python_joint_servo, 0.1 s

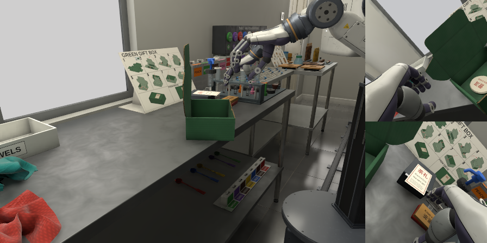R joints 60 31 -81 121 25 -107 99, 477 -98 115, 3 -3 -100, 93 -36 4, 96, tips 15 -11 123, 21 104 124, 4 105 126, -12 104 122, -28 102 104. L joints 11 49 10 115 62 -65 -5, 552 360 243, 35 -13 -93, -87 31 -37, 28, tips 15 -25 124, 21 -67 126, 4 -68 125, -12 -68 121, -28 -70 109. Torso joints 728. Base. Camera 714 1078 348, 2 -94 -33, -100 -1 -2
right.servo_j([1.040, 0.549, -1.419, 2.115, 0.444, -1.863, 1.725])
right.gripper.move(0.096)
right.move_thumb(0.015, -0.011, 0.123)
right.move_index(0.021, 0.104, 0.124)
right.move_middle(0.004, 0.105, 0.126)
right.move_ring(-0.012, 0.104, 0.122)
right.move_little(-0.028, 0.102, 0.104)
left.servo_j([0.187, 0.853, 0.182, 2.004, 1.076, -1.138, -0.079])
left.gripper.move(0.028)
left.move_thumb(0.015, -0.025, 0.124)
left.move_index(0.021, -0.067, 0.126)
left.move_middle(0.004, -0.068, 0.125)
left.move_ring(-0.012, -0.068, 0.121)
left.move_little(-0.028, -0.070, 0.109)
torso.move(0.728)
base.move(0.000, 0.000, 0.000)

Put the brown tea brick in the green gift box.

right.servo_j([0.989, 0.642, -1.373, 2.082, 0.455, -1.846, 1.799])
right.move_index(0.021, 0.104, 0.125)
right.move_little(-0.028, 0.103, 0.103)
left.servo_j([0.187, 0.853, 0.181, 2.003, 1.075, -1.137, -0.079])
left.move_thumb(0.014, -0.025, 0.124)
left.move_middle(0.003, -0.067, 0.125)
left.move_ring(-0.012, -0.067, 0.121)
left.move_little(-0.028, -0.071, 0.109)
